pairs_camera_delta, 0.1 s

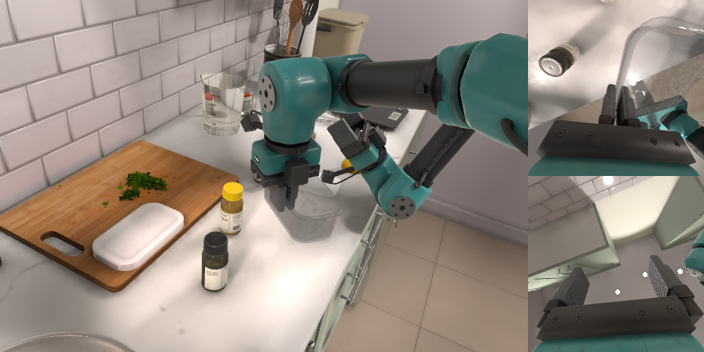R 160 -120 863, -61 -75 -25, -28 50 -82, 94. L 30 37 684, -5 83 56, 91 -19 36, 7. Camera 566, 10 -83 -54

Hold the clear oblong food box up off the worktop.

R: position x=-6 y=+1 z=-3 | L: position x=-3 y=-49 z=-38 rotation rx=+1.0 ry=-12.7 rz=-8.0 grip=-2
